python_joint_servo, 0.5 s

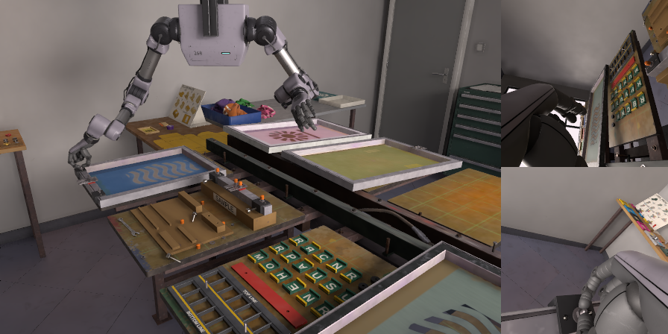R joints -17 31 91 -7 -77 100, 302 -563 38, 1 1 -100, 1 -100 -1, 0, tips 15 36 108, 22 55 109, 5 44 63, -12 42 56, -28 40 51. L joints -24 35 132 -11 -51 4, 427 413 282, 42 53 -74, -90 36 -26, 96, tips 15 12 123, 26 -105 124, 5 -106 125, -16 -106 122, -40 -102 103. Torso joints 707. Base. Camera 1821 337 668, -93 -9 -36, -10 100 0
right.servo_j([-0.296, 0.536, 1.590, -0.126, -1.336, 1.746])
right.gripper.move(0.000)
right.move_thumb(0.015, 0.036, 0.108)
right.move_index(0.022, 0.055, 0.109)
right.move_middle(0.005, 0.044, 0.063)
right.move_ring(-0.012, 0.042, 0.056)
right.move_little(-0.028, 0.040, 0.051)
left.servo_j([-0.416, 0.608, 2.307, -0.186, -0.898, 0.063])
left.gripper.move(0.096)
left.move_thumb(0.015, 0.012, 0.123)
left.move_index(0.026, -0.105, 0.124)
left.move_middle(0.005, -0.106, 0.125)
left.move_ring(-0.016, -0.106, 0.122)
left.move_little(-0.040, -0.102, 0.103)
torso.move(0.707)
base.move(0.000, 0.000, 0.000)

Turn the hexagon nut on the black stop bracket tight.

right.servo_j([-0.001, 0.461, 1.351, -0.022, -1.794, 2.266])
right.move_thumb(0.017, 0.043, 0.105)
right.move_index(0.021, 0.047, 0.105)
right.move_little(-0.027, 0.040, 0.051)
left.servo_j([-0.420, 0.615, 2.307, -0.186, -0.897, 0.070])
